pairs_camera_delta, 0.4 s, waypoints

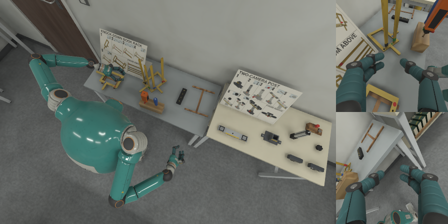R 84 271 1199, 39 -48 79, 44 85 30, 34, tips 0 -26 145, 12 25 146, -12 25 146. L -353 -277 1298, 79 26 55, -7 94 -35, 34, tips 0 26 145, 12 -25 146, -12 -25 147. Base. Camera 1295, 1 -33 -94

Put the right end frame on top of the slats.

R: position x=+0 y=+0 z=+0 grip=+1 thumb thumb_x=+0 thumb_y=+0 thumb_z=+0 index index_x=+0 index_y=+0 index_z=+0 middle middle_x=+0 middle_y=-1 middle_z=+0 | L: position x=-45 y=+1 z=-6 rotation rx=+6.0 ry=-16.8 rz=+18.5 grip=-1 thumb thumb_x=+0 thumb_y=+0 thumb_z=+0 index index_x=+0 index_y=+1 index_z=+0 middle middle_x=+0 middle_y=+1 middle_z=+0 | base forward=+0 left=+0 turn_left=+0.0
